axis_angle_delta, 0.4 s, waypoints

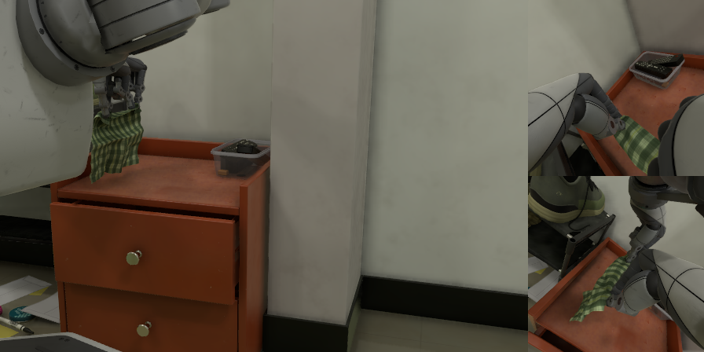R 597 341 574, -1 4 -100, 93 37 0, 0, tips 17 41 134, 19 54 135, 7 48 68, -11 47 60. L 720 379 575, -2 -14 -99, -98 19 0, 0, tips 17 -42 134, 18 -56 136, 7 -48 68, -11 -46 60. Camera -393 -686 789, 82 51 -25, 53 -85 2

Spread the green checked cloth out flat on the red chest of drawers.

right position: 0.6 -2.5 -2.4; rotation: 0.83 0.42 -0.36 0.1; thumb: 0.5 4.1 -2.2; index: 0.8 -3.9 -2.5; middle: 0.0 0.0 0.0; ring: 0.0 0.0 0.0
left position: 0.6 -2.4 -2.4; gripper: 0.1; thumb: 0.6 -3.9 -2.2; index: 0.9 4.2 -2.7; middle: 0.0 0.0 0.0; ring: 0.0 0.1 0.1
